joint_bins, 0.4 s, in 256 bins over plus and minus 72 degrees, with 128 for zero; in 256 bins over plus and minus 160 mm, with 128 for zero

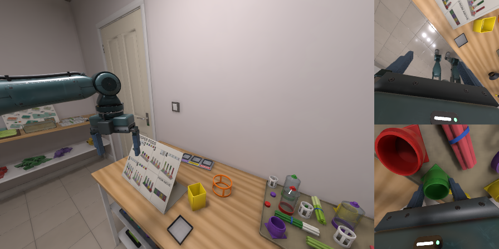R joints 79 72 -121 41 -66 52 -151, 376 -737 35, 9 -18 -98, 89 45 -1, 58. L joints 129 42 -111 89 118 -97 43, 473 236 385, 0 0 -100, 0 -100 0, 110. Torso joints 426. Base. Head 2 19. Camera 123 3 597, 95 3 -32, 3 -100 0

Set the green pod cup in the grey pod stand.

130 129 128 129 126 129 129 119 128 128 128 128 128 128 128 255 128 128 128 128 128 128
